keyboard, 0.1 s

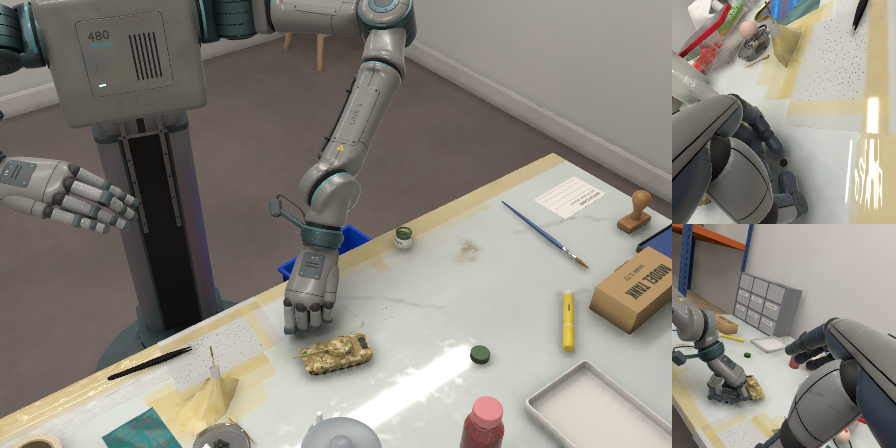R -314 566 730, 54 81 24, 81 -41 -42, 93, tips 15 -10 122, 21 103 119, 4 105 123, -13 105 119, -28 101 98. L -60 819 754, -2 100 0, 26 1 97, 4, tips 17 -31 104, 18 -65 104, 6 -36 86, -8 -31 78, -18 -32 70. Camera 1565, 0 63 78, 100 1 0

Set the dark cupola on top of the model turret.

-
